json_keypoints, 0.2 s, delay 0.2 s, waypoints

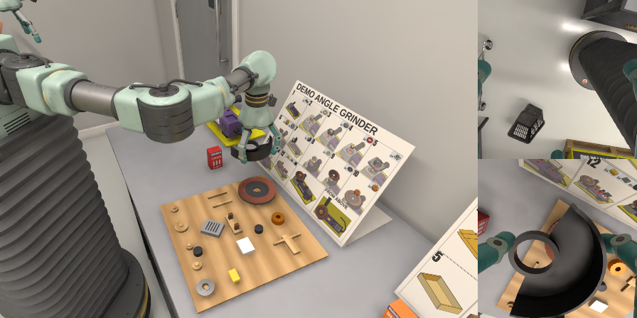R 263 -682 141, 0 0 -100, -71 -70 0, 93, tips 0 -57 147, 45 26 147, -47 27 147. L 392 226 338, 0 0 -100, 0 -100 0, 142, tips 0 82 147, 71 -41 147, -71 -41 147. Base. Camera -439 -868 663, 75 25 -61, 31 -95 0
{"right": {"points": [262.9, -681.8, 260.6, 303.1, -642.5, 140.5, 222.6, -721.6, 140.7], "thumb": [0.0, -56.6, 146.6], "index": [45.2, 26.3, 146.8], "middle": [-47.1, 27.2, 146.6]}, "left": {"points": [392.3, 226.1, 457.5, 392.1, 145.0, 337.5, 392.0, 307.1, 337.5], "thumb": [0.0, 82.0, 146.6], "index": [71.1, -41.0, 146.5], "middle": [-71.1, -41.0, 146.5]}, "base": [0.0, 0.0, 0.000]}

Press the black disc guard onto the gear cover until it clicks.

{"right": {"points": [388.0, -582.2, 275.2, 423.8, -549.0, 155.1, 351.6, -615.3, 155.2], "thumb": [0.0, -40.6, 145.7], "index": [28.2, 13.2, 143.8], "middle": [-28.1, 13.4, 143.7]}, "left": {"points": [392.2, 226.8, 457.4, 392.1, 145.6, 337.5, 392.1, 307.7, 337.3]}, "base": [0.4, 0.6, 0.000]}
